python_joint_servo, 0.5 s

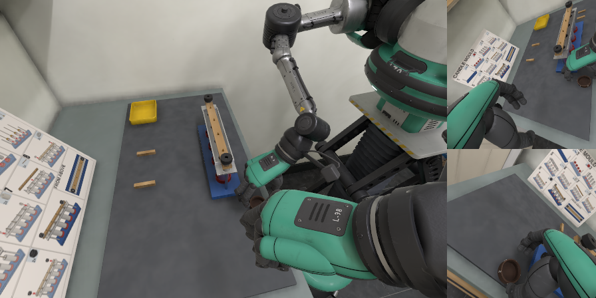R joints 89 5 -107 92 45 -72 95, 465 116 59, 1 0 -100, 100 9 1, 58, tips 15 10 124, 24 83 125, 6 83 125, -10 40 66, -22 39 59. L joints 99 71 -85 93 108 -67 -27, 519 312 263, 0 0 -100, -69 72 0, 46, tips 15 -16 124, 24 -77 125, 6 -77 125, -10 -40 66, -21 -39 59. Torso joints 311. Base. Camera 619 401 551, -15 -69 -71, -98 21 0
right.servo_j([1.557, 0.091, -1.870, 1.603, 0.793, -1.257, 1.658])
right.gripper.move(0.058)
right.move_thumb(0.015, 0.010, 0.124)
right.move_index(0.024, 0.083, 0.125)
right.move_middle(0.006, 0.083, 0.125)
right.move_ring(-0.010, 0.040, 0.066)
right.move_little(-0.022, 0.039, 0.059)
left.servo_j([1.732, 1.247, -1.483, 1.619, 1.888, -1.169, -0.463])
left.gripper.move(0.046)
left.move_thumb(0.015, -0.016, 0.124)
left.move_index(0.024, -0.077, 0.125)
left.move_middle(0.006, -0.077, 0.125)
left.move_ring(-0.010, -0.040, 0.066)
left.move_little(-0.021, -0.039, 0.059)
torso.move(0.311)
base.move(0.000, 0.000, 0.000)

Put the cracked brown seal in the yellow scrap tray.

right.servo_j([1.510, 0.078, -1.895, 1.570, 0.754, -1.241, 1.677])
right.gripper.move(0.056)
right.move_thumb(0.015, 0.011, 0.124)
right.move_index(0.023, 0.082, 0.125)
right.move_middle(0.006, 0.082, 0.125)
right.move_little(-0.022, 0.040, 0.059)
